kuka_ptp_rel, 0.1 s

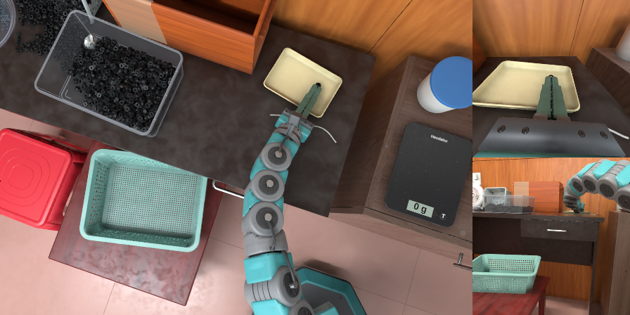R joints 29 8 -22 19 -36 13 -92, 731 -270 791, 50 -81 -31, -85 -53 0, 2. Torso joints 204. Camera 555 32 1782, 11 -5 -99, -45 -89 -1

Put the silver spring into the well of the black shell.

PTP_REL {A1 -0.80, A2 0.05, A3 0.86, A4 -0.04, A5 0.06, A6 0.22, A7 -1.28}
GRIP(5.7)
